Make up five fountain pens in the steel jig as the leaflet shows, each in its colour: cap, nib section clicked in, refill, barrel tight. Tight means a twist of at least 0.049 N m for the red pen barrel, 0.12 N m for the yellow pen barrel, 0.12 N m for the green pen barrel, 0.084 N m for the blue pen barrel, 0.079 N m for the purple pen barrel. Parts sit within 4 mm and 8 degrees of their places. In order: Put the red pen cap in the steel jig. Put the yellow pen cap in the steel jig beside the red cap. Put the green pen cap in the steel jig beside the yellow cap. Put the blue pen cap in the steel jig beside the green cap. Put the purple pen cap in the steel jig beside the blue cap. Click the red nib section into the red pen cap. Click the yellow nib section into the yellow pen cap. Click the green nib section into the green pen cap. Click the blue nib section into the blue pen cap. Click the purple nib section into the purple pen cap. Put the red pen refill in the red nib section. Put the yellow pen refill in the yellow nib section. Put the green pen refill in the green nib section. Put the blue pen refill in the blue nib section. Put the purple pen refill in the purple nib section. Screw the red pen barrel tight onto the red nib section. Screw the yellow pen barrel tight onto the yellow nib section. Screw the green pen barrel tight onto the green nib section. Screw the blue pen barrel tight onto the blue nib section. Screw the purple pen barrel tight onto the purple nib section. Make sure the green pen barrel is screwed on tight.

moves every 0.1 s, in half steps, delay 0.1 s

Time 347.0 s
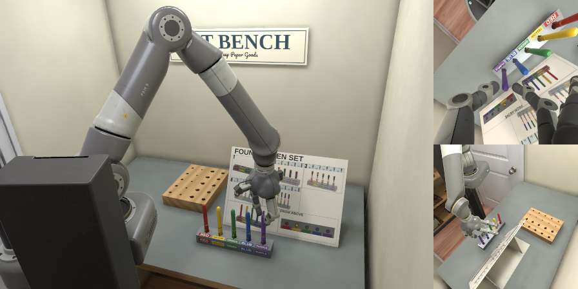C526 R527673473498600505455495589025t500475676i530624657m500523678r470624657e468525466

hold
hold
R500502500t500504500m500496500
Rt500505500m500495500
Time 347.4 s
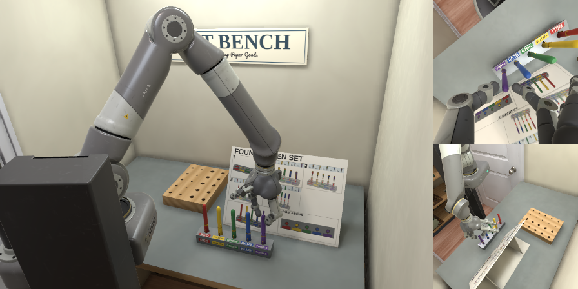C526 R526674473498600505446495584025t500475676i530624657m500523678r470624657e470525465

R500502500
Rt500505500m500495500
R500500500t500504500m500495500
Rt500504500m500495500
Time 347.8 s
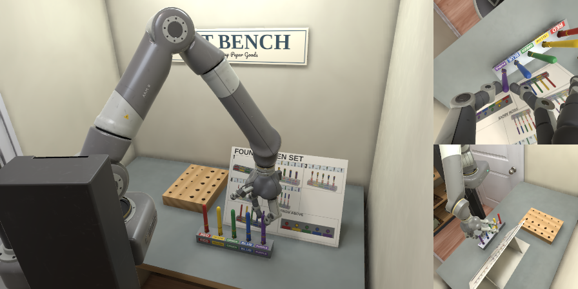C526 R527674473498600505446495584013t500480676i530624657m500517678r470624657e470526465

Rt500501500m500499500
R500500500500504500500t500508497i500497503m500487495r500497503
R500502500500526500500t500515493i500493506m500476488r500493506
R498504500500554500500t500521490i500493506m500469483
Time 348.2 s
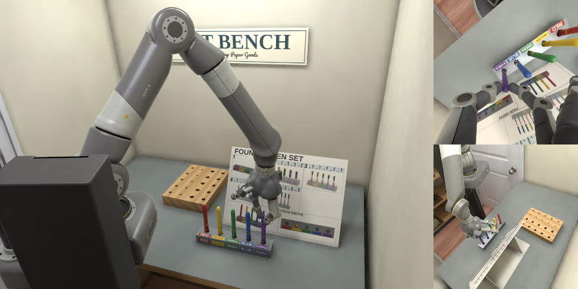C526 R527674473498600505450495586009t500482676i530623658m500515678r470623658e470526465

R498502500500582500500i500492506m500470484r500492506
R500500500500604500500t500520491i500492506m500470484r500492506e474510542
R500500500500612500500i500492506r500492506
R498500500500612500500i500492505r500492505
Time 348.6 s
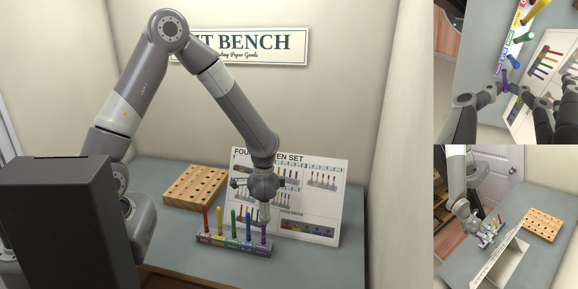C526 R527675473501600505515494599007t500483675i530613666m500514677r470613666e466527471

R498500500500612500500i500492505r500492505e465522557
R500500500500614500500i500493504r500492505
R500500502500610500500i500493504r500492504
R500500500500608500500
